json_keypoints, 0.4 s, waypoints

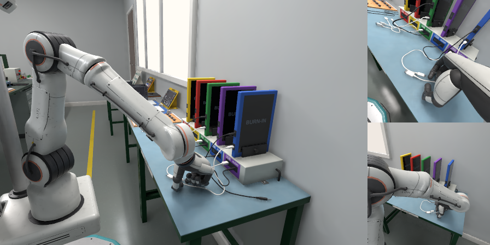R 474 -181 -2, -8 24 -97, 95 32 0, 6, tips 24 47 155, 26 86 156, 9 61 106, -14 57 94, -30 55 85. Base. Camera 150 -748 452, 47 83 -30, 88 -48 2
{"arm": {"points": [484.1, -210.3, 114.1, 462.3, -185.4, -1.9, 486.4, -177.1, -1.9], "thumb": [24.4, 47.0, 154.7], "index": [25.6, 86.1, 156.5], "middle": [9.0, 61.4, 105.7], "ring": [-13.9, 57.1, 94.1], "little": [-30.4, 55.4, 85.1]}, "base": [0.0, 0.0, 0.000]}

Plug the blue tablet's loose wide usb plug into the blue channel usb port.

{"arm": {"points": [473.9, -207.5, 112.1, 452.0, -182.6, -3.9, 476.3, -174.3, -3.9], "thumb": [24.3, 46.7, 154.9], "index": [25.5, 86.2, 156.5], "middle": [8.9, 61.4, 105.8], "ring": [-14.0, 57.2, 94.2], "little": [-30.2, 55.4, 85.2]}, "base": [0.2, 0.0, 0.000]}
